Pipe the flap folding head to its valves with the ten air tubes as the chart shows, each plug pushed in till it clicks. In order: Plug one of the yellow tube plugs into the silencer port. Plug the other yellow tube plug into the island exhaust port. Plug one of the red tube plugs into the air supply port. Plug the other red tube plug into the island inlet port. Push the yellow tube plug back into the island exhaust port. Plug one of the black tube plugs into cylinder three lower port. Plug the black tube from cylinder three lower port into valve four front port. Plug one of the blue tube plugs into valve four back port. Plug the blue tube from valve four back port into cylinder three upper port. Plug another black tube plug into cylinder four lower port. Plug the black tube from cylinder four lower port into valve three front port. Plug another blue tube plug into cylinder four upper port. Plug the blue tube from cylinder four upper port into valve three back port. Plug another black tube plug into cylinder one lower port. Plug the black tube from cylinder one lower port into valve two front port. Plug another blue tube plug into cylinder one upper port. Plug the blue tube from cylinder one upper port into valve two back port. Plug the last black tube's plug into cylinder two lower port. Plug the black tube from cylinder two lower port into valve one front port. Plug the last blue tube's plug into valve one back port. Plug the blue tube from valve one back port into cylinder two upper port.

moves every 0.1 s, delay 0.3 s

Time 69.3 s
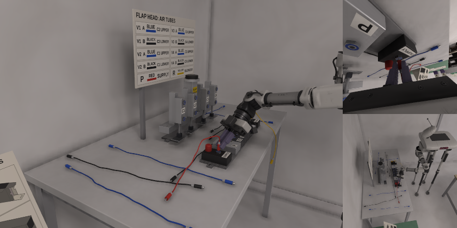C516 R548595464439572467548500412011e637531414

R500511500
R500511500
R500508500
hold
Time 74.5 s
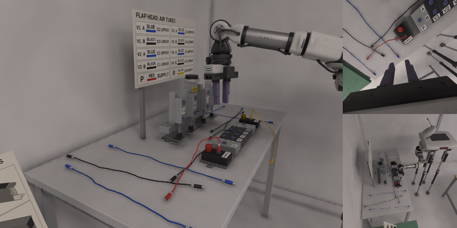C516 R543547448504600496582500558029e626506426

R487499481505483506500
R487500480504482506500
R488502482504483506500
R492502489502490504500
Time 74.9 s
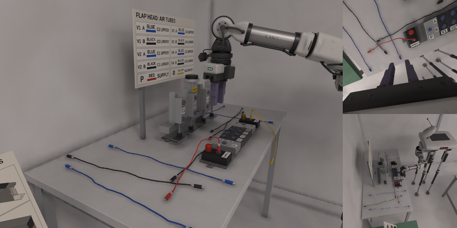C516 R538546440496600504564500577029e627508424

hold
R500500500500500500500
hold
R499500499500499501500
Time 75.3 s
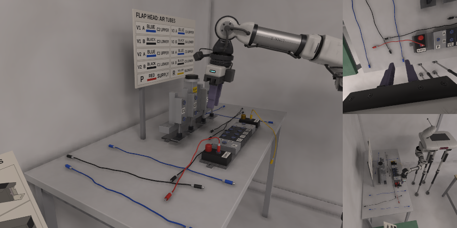C516 R534546435489599507550500586029e628509423

R494502494501493503500
R489504487503486505500
R487507484503483506500
R487508484502482507500
R487509486502482508500
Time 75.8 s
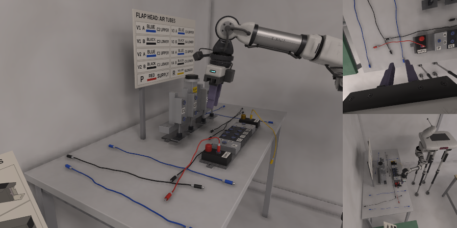C516 R532547434486599507544500590029e629510423

R487510487501482508500
R487511488501482508500
R487511490501482508500
R487513491500483507500
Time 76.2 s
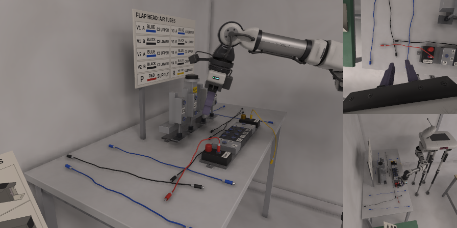C516 R527550428476597506522500598029e630512421

R488514492499483507500
R488516492499482508500
R488517493498482508500
R488518494498482507500
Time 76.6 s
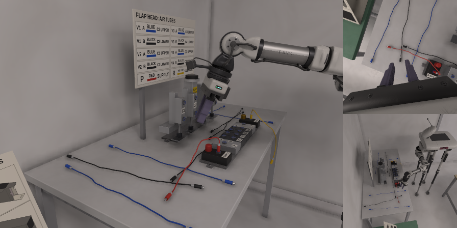C516 R521556423464593497492500600029e632515419

R488519495497483507500
R488520495497483507500
R489520496497482507500
R489520496496482507500
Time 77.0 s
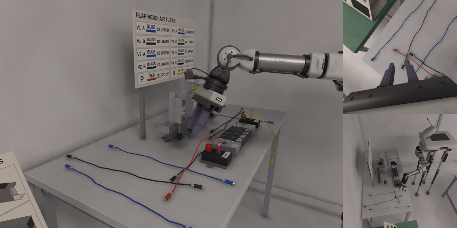C516 R516563420456588484465500594029e631517419

R489520496495482506500
R490521495495482506500
R491521495495482506500
R491520495494482505500
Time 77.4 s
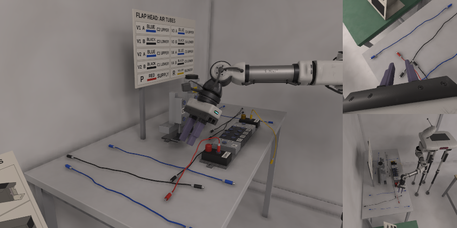C516 R511572418453582467442500582029e626519422

R491519495494483504500
R492519496494483504500
R494519495494483504500
R494524494495489503500
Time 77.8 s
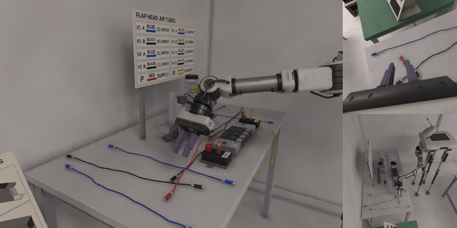C516 R507581416459575449422500563029e618524429

R493529493498495501500
R494529493
R496522495
R499512497
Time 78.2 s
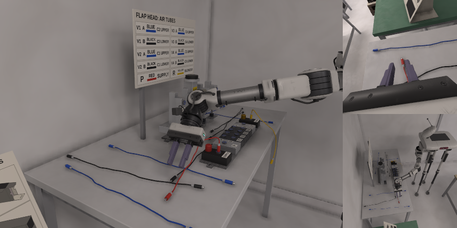C516 R504589414466570437412500547029e612530436

hold
hold
hold
hold
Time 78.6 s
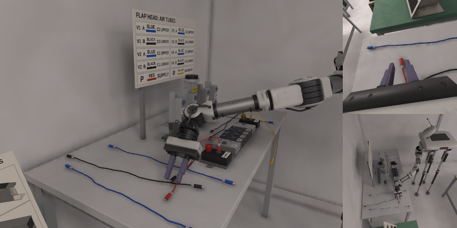C516 R502599411467570436411500546029e609536440

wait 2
R495507494499500500490
R491515488
R492521489
R495520493
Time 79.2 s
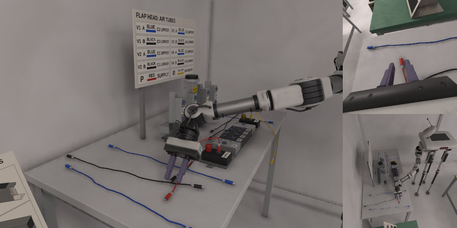C516 R501599410467569436411500546029e608537441

R498516496
R499512498
hold
hold
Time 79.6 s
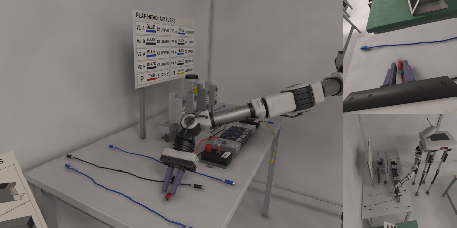C516 R499607407467569436411500546019e606543446

hold
hold
R499501500500500500482
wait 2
R500501500
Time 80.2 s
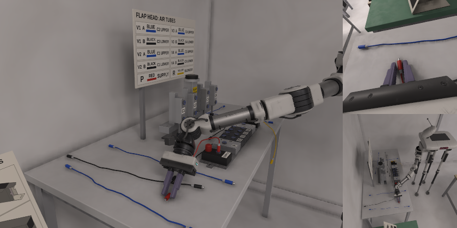C516 R499609406467569436411500546018e606544447

hold
hold
R501499500
R501490500
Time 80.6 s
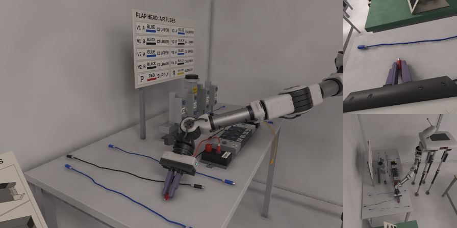C516 R498609407467569436411500546011e605544447

R500476499
R500461500
R500455499
R500469500
hold
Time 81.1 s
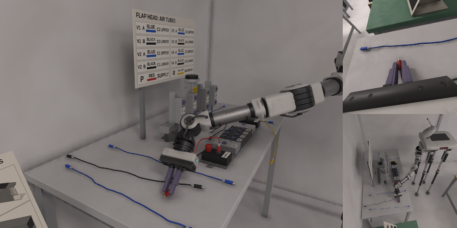C516 R499602407467569436411500546011e607539444

R500500500
hold
hold
R503496502502505499500
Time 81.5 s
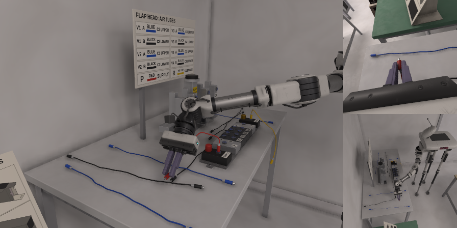C516 R499591407467569436411500546011e607534442

R506492504504509498500
R509486505505513497500
R510484506506516496500
R511484507507518495500
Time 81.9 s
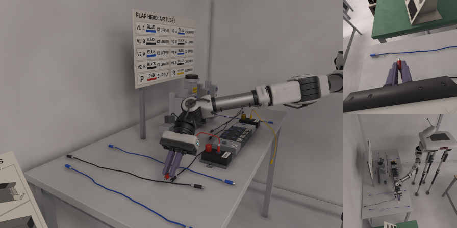C516 R499591407466570437413500548011e609534440

R512484507507518494500
R513483507506517494500
R513483507505517494500
R513484507505517494500
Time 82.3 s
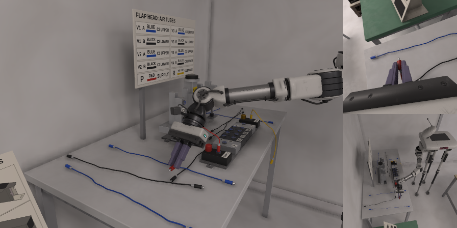C516 R504584410457578454428500569011e620526427

R513484507505517493500
R513484508504517493500
R513484508504518493500
R514486508503518493500
